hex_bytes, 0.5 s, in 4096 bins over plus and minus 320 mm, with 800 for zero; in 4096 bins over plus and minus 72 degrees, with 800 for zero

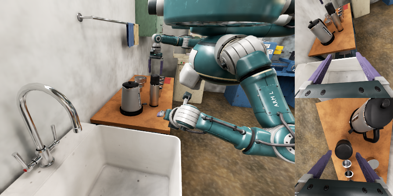R 64 268 986, 0 100 0, -89 0 46, 80. L 101 349 502, -8 59 81, 95 28 -11, 80. Camera 1357, 1 44 90, 100 -2 0

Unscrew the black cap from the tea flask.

801801960800800800000800800800800800800000
